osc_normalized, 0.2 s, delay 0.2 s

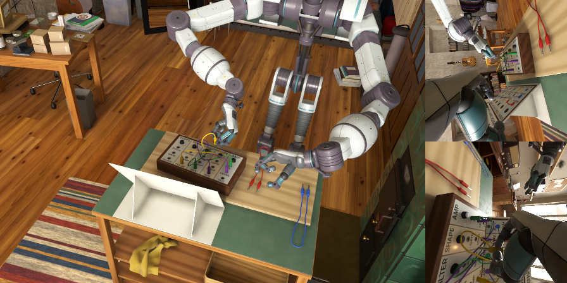R 712 -209 975, 54 -49 -69, 68 73 1, 0, tips 24 43 133, 27 70 136, 9 56 78. L 918 59 1061, 66 -53 -52, 63 78 0, 35, tips 23 -19 140, 23 -96 141, 9 -54 92. Base. Camera 1869 211 2044, -71 -26 -66, -38 92 4

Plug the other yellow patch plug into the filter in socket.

[0.036, -0.092, -0.061, -0.030, -0.056, 0.032, 1.00, 0.000, 0.000, 0.000, 0.000, 0.000, 0.000, 0.000, 0.000, 0.000, 0.000, 0.000, 0.000, 0.000, 0.000, 0.000, 0.41, 0.000, 0.000, 0.000, 0.000, 0.000, 0.000, 0.000, 0.000, 0.000, 0.000, 0.000, 0.000]
